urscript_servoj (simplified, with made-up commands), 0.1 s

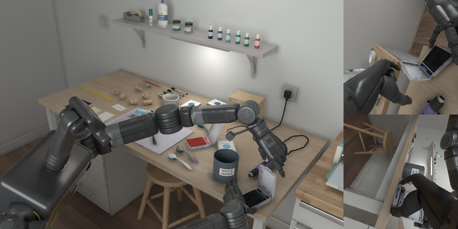R joints 104 -12 -52 30 108 -59 -136, 746 217 15, 59 64 -49, -71 70 6, 87, tips 18 5 125, 23 91 128, 4 124 121, -15 127 113, -35 116 93. L joints 131 30 -85 40 94 -67 -49, 828 318 114, 26 33 -91, -65 76 9, 58, tips 15 3 124, 15 -97 125, 6 -43 74, -10 -40 66, -21 -39 59. Torso joints 25. Camera 708 -730 864, -21 85 -48, 97 23 0
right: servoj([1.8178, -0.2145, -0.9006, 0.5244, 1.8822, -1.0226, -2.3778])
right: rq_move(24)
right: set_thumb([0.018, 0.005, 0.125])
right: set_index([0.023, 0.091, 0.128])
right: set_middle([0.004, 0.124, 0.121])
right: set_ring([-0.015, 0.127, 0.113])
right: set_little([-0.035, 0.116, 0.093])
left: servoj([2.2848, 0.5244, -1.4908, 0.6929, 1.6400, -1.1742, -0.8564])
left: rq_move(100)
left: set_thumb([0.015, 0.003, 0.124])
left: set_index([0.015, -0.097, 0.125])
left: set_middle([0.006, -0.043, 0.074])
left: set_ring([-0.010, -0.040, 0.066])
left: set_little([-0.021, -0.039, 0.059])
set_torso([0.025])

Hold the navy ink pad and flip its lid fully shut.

right: servoj([1.8175, -0.2146, -0.8998, 0.5232, 1.8829, -1.0235, -2.3790])
right: rq_move(65)
right: set_thumb([0.020, 0.018, 0.125])
right: set_index([0.022, 0.080, 0.128])
right: set_ring([-0.015, 0.128, 0.113])
right: set_little([-0.035, 0.116, 0.094])
left: servoj([2.2983, 0.5341, -1.4750, 0.6908, 1.6710, -1.2833, -0.8951])
left: rq_move(99)
left: set_thumb([0.015, 0.004, 0.124])
left: set_middle([0.006, -0.044, 0.073])
left: set_ring([-0.010, -0.040, 0.065])
left: set_little([-0.021, -0.039, 0.060])
